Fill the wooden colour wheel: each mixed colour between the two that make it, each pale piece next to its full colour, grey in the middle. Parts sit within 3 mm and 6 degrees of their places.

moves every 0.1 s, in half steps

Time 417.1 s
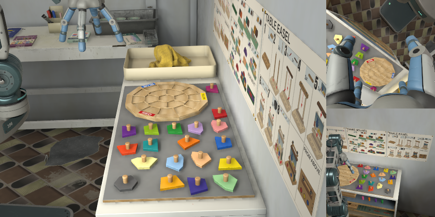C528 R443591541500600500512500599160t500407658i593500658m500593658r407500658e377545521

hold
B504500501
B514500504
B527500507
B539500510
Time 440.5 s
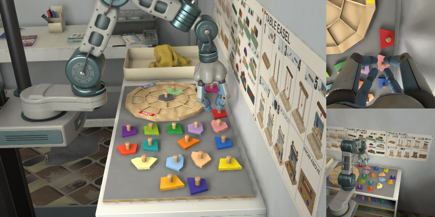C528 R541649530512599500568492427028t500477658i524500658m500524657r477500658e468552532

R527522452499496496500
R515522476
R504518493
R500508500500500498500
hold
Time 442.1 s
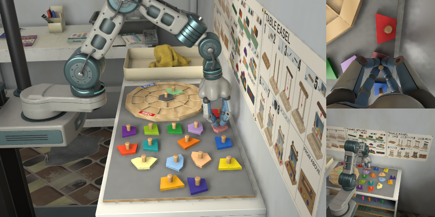C528 R544660525514599500570490429011t500485658i516500659m500516658r486500658e475556529

R500502500t500508495i485500492m500488493r512500493
R500500500t500514492i477500487m500481488r519500488
R500490500t500512493i480500488m500482489r517500489
R499474502t500509495i484500491m500486492r513500492
R491452506500496500500r513500493
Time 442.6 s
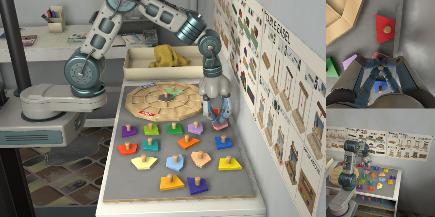C528 R544657526514599500570490429008t500487657i514500658m500514657r486500657e473555529

R479438515498488500500e459478500
R448444540497472503500i483500491r515500492
R418464561493458506500t500511495i481500490m500483491r517500491
R401482576492448508500t500512493i479500488m500481489r519500489
R396494579492446510500t500513493i478500487
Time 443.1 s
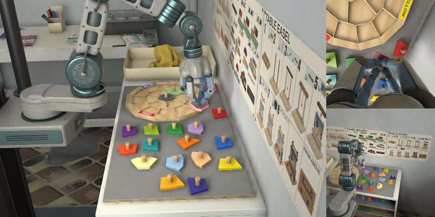C528 R526646539511599499589490456008t500487657i513500658m500514657r487500657e457548532

R393500578492444510500r519500489
R392502580493444512500
R394502582495444514500
R401506576495448514500
R420522559497458511500
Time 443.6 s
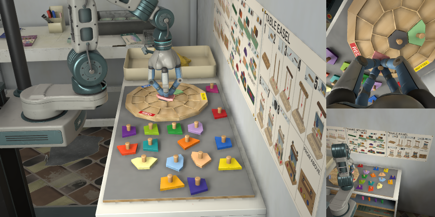C528 R499647560502600497600498504008t500487657i513500658m500514657r487500657e441545537

R443538543498470509500
R469540524499482506500
R486530510
R497516503
R500506500t500508496i485500491m500486492r513500493
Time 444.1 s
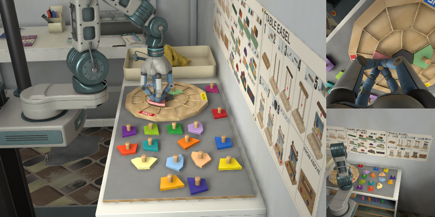C528 R493655564499600496599501515008t500487657i513500658m500514657r487500657e443545540

hold
hold
R502506500500496500500
R502512501500492500500
R503510505
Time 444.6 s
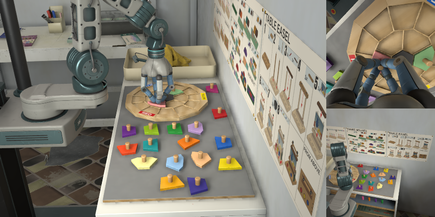C528 R493657564499600496598501518008t500487657i514500657m500514657r487500657e444546540

R504506507501496498500
R503504503505498495500
R500504498509500494500
R499504496511500495500t500509495i484500491r514500492
R499504496509500496500t500509496i485499492m500487493r513499493
